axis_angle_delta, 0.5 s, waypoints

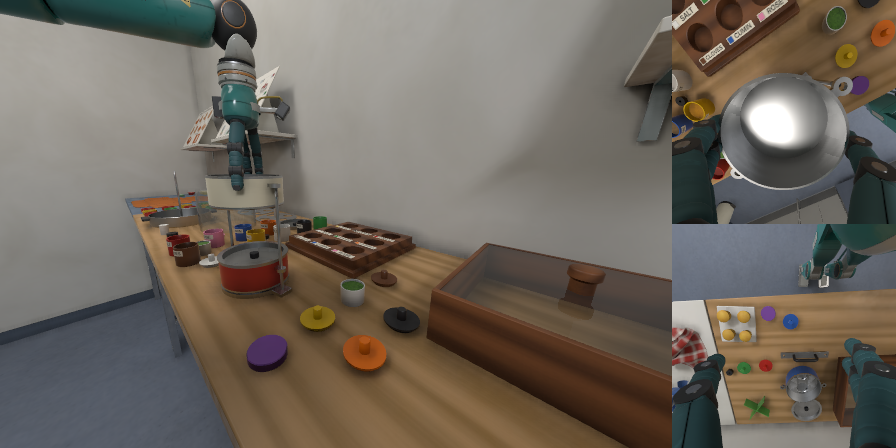R 289 -300 283, -1 0 -100, 0 100 0, 126, tips 0 -75 146, 12 74 147, -12 74 147. L 348 482 210, 0 0 -100, -57 -82 0, 123, tips 0 70 146, 12 -70 147, -12 -70 147. Base. Head 46 14. Camera 173 67 229, 67 70 -25, 72 -70 0

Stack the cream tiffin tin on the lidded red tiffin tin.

right position: 0.0 0.1 0.0; rotation: 0.51 -0.86 -0.05 0.7
left position: 0.1 0.0 -1.2; rotation: -0.22 0.88 0.43 1.1; gripper: 10.9; thumb: 0.0 -2.7 0.5; index: 0.0 2.2 0.5; middle: 0.0 2.2 0.5
base: 0.0 0.0 0.0
head: -0.1 0.0
